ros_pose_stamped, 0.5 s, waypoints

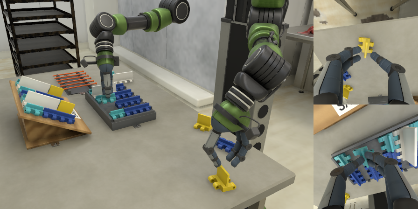R 481 -86 90, 0 0 -100, -31 -95 0, 2, tips 0 -11 145, 12 6 146, -12 11 146. L 377 412 77, 0 0 -100, 98 -22 0, 22, tips 0 20 145, 12 -19 147, -12 -19 147. Base. Camera 802 807 482, -46 -78 -42, -86 50 1
right_pose: {position: {x: 0.4807, y: -0.0861, z: 0.0896}, orientation: {x: 0.987, y: -0.159, z: -0.001, w: 0.001}}
right_gripper: {position: 0.0023}
right_thumb: {thumb_x: 0.0000, thumb_y: -0.0111, thumb_z: 0.1446}
right_index: {index_x: 0.0115, index_y: 0.0057, index_z: 0.1460}
right_middle: {middle_x: -0.0115, middle_y: 0.0108, middle_z: 0.1460}
left_pose: {position: {x: 0.3773, y: 0.4120, z: 0.0772}, orientation: {x: 0.780, y: 0.626, z: -0.002, w: 0.001}}
left_gripper: {position: 0.0217}
left_thumb: {thumb_x: 0.0000, thumb_y: 0.0198, thumb_z: 0.1453}
left_index: {index_x: 0.0115, index_y: -0.0189, index_z: 0.1466}
left_middle: {middle_x: -0.0115, middle_y: -0.0190, middle_z: 0.1466}
base: {forward: 0.0000, left: 0.0000, turn_left: 0.000}

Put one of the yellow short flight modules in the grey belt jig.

right_pose: {position: {x: 0.4810, y: -0.0861, z: 0.0880}, orientation: {x: 0.987, y: -0.158, z: 0.001, w: 0.001}}
right_gripper: {position: 0.0000}
right_thumb: {thumb_x: 0.0000, thumb_y: -0.0043, thumb_z: 0.1417}
right_index: {index_x: 0.0115, index_y: -0.0013, index_z: 0.1430}
right_middle: {middle_x: -0.0115, middle_y: 0.0063, middle_z: 0.1444}
left_pose: {position: {x: 0.3773, y: 0.4131, z: 0.0637}, orientation: {x: 0.780, y: 0.626, z: -0.001, w: 0.000}}
left_gripper: {position: 0.0201}
left_thumb: {thumb_x: 0.0000, thumb_y: 0.0179, thumb_z: 0.1453}
left_index: {index_x: 0.0115, index_y: -0.0170, index_z: 0.1466}
left_middle: {middle_x: -0.0115, middle_y: -0.0171, middle_z: 0.1466}
base: {forward: 0.0001, left: 0.0000, turn_left: 0.000}
